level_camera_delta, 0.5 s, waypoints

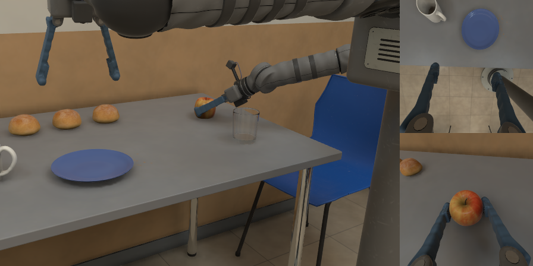R 36 447 1528, -74 55 40, 48 0 88, 70. L -226 197 868, -7 98 16, 90 0 43, 124. Camera 479, 1 33 94, 100 -4 0

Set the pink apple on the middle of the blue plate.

R486434475500494500490
